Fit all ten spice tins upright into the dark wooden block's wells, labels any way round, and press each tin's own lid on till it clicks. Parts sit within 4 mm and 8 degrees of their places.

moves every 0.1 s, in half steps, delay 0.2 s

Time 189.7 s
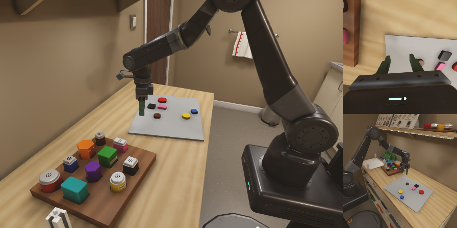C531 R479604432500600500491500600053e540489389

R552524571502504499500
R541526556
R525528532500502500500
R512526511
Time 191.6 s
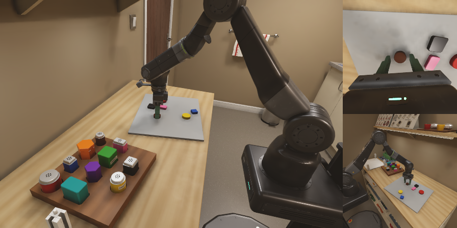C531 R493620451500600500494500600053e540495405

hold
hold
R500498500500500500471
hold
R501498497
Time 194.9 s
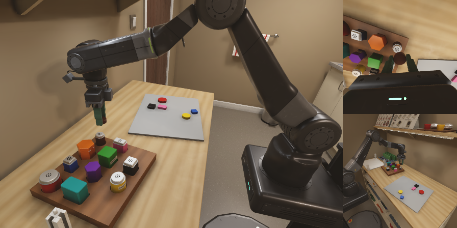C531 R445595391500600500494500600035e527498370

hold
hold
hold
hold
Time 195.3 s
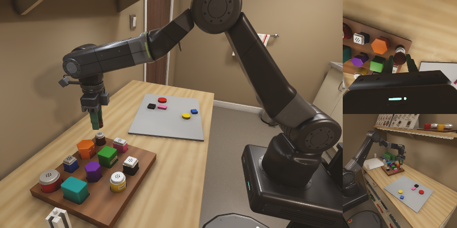C531 R444598389500600500494500600035e525500369

R503500501
R503500503
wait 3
R502516499
R502534499
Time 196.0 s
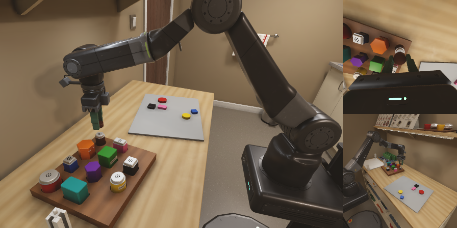C531 R444598390500600500494500600035e525500369

R503540501
R504536501
R504528501
R502520499
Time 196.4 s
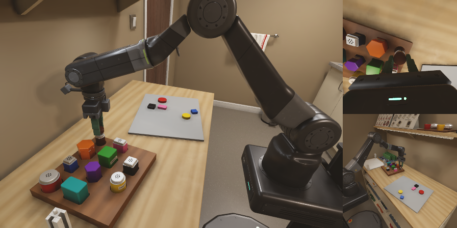C531 R444605390500600500494500600035e523502369

R502510499
hold
hold
R502502499500500500511
hold
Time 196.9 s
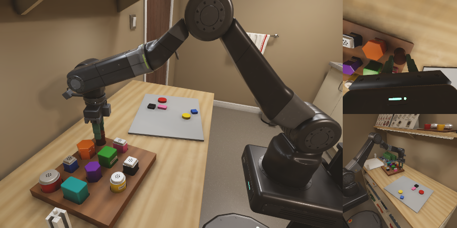C531 R444608390500600500494500600035e522504369

hold
hold
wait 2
R503492501
R503480501
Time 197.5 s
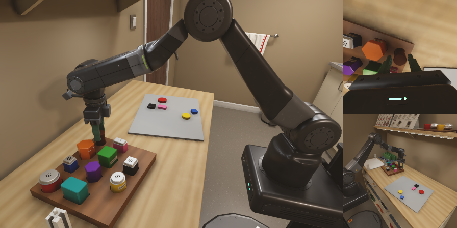C531 R444609390500600500494500600046e522504369

R502476499
R502478499
R502484499
hold
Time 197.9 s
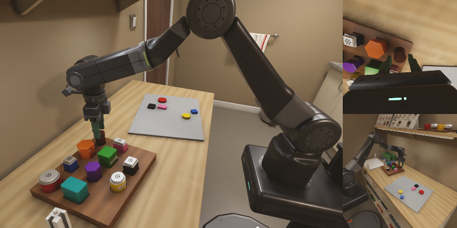C531 R444606390500600500494500600046e523502369

hold
R500498500500500500467
hold
hold
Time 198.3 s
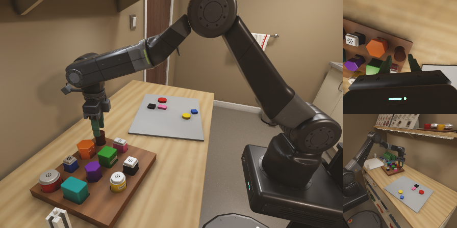C531 R444604390500600500494500600046e524502369

hold
hold
hold
R503500501
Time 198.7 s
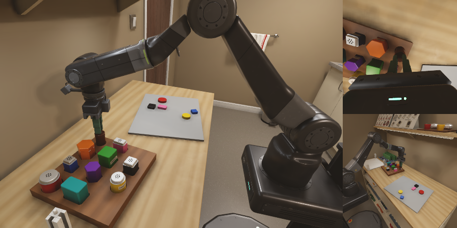C531 R444604390500600500494500600013e523502369

R503506501
R503514501
R502518499
R502520499
R502526499
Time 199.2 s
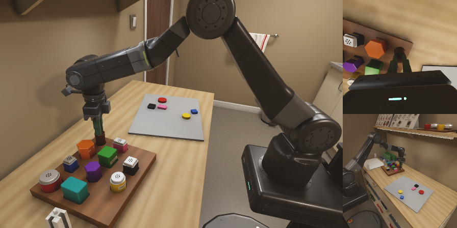C531 R444606390500600500494500600013e523503369

R502532499
R502532499
hold
hold
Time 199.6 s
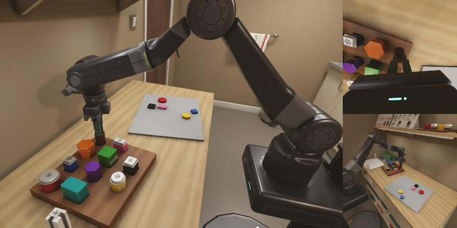C531 R444606390499600500494500600013e522503369

R504510499
R506488500
R516466510
R533450523
R560458542
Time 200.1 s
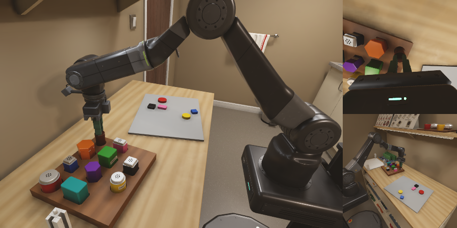C531 R444605390500600500494500600013e523503369

R577478557500500500540
R585494563500500500540
R588504564500500500540
R588508564502500499540
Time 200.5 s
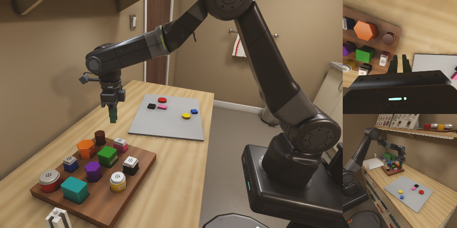C531 R458598400500600500494500600013e532493373

R586508565502500499540
R586508565
R588510564
R588510564
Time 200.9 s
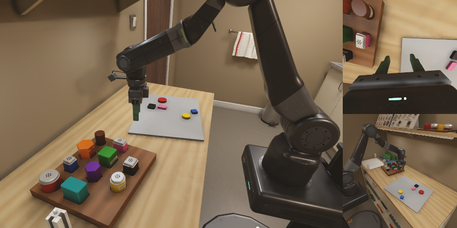C531 R477600415499600500494500600061e542485380

R585508563
R585510563
R587510562
R588510564
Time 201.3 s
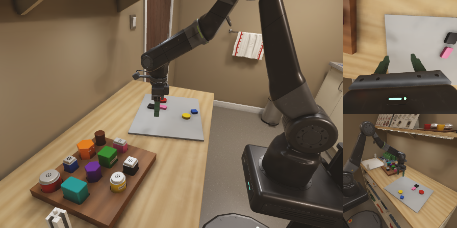C531 R496602429499600500494500600061e550481387

R585510563
R585514563
R583518562
R573524552
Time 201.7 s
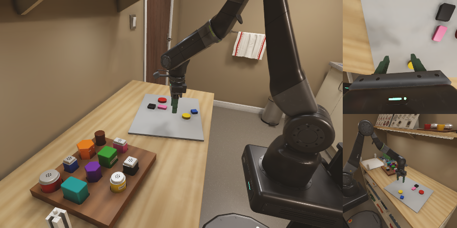C531 R515605443499600500494500600061e558479395

R560528542
R537528524
R516526510
R504514501
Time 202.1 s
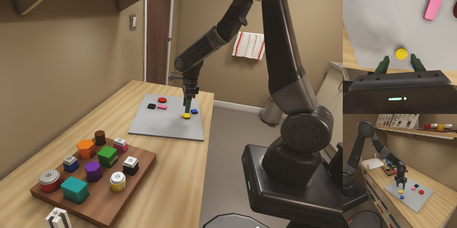C531 R529611455499600500494500600061e562480404

hold
R501498497
hold
hold
hold
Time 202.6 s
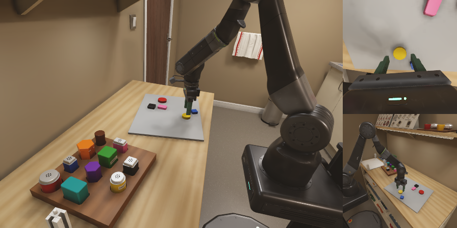C531 R530613455500600500494500600061e561482406

hold
R501500496
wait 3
R502516499
R502534499
R502536499
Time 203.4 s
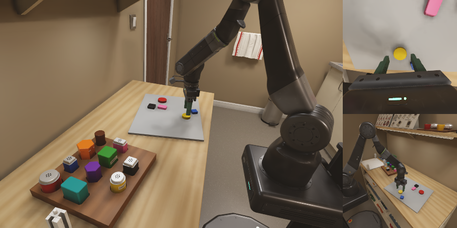C531 R530614455500600500494500600061e560482406

R501528497
R501516497500500500500
hold
hold
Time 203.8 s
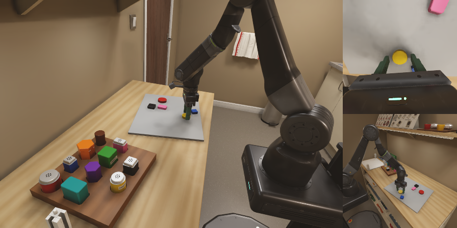C531 R530621455500600500494500600061e556486410

hold
R501498497500500500471
hold
hold
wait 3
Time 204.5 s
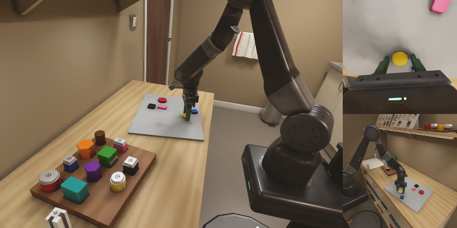C531 R530622455500600500494500600061e556486410

hold
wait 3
R501478497
R501458496
R493444479
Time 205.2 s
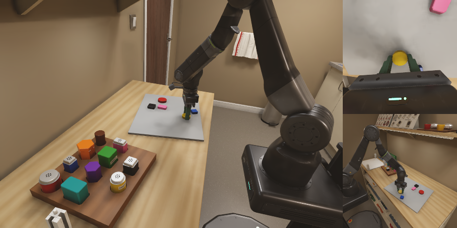C531 R530621455500600500494500600042e557485409

R483442459
R469450436
R459462419
R454472410
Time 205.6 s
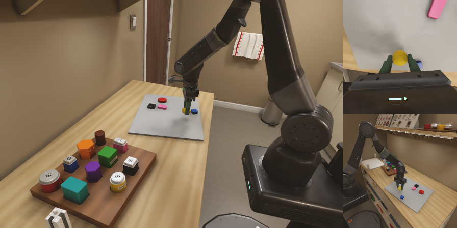C531 R527609449500600500494500600042e562478399

R453478406
R454484408
R454484408
R456486407
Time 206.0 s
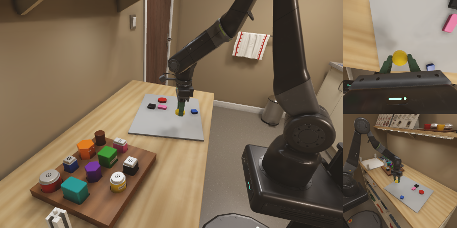C531 R518604432500600500494500600042e561475389

R456486407
R454484408
R454484408
R454486408
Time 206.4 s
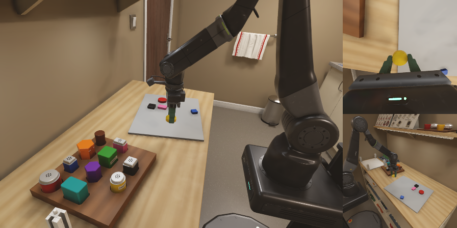C531 R508601412500600501494499600042e560474379

R454486408
R454484408
R456484409
R456486409
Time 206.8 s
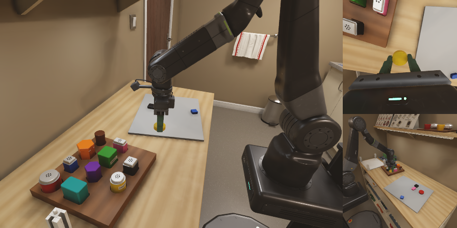C531 R497598391500600501494499600042e558474369

R454484410
R454484408
R454488408
R454490410
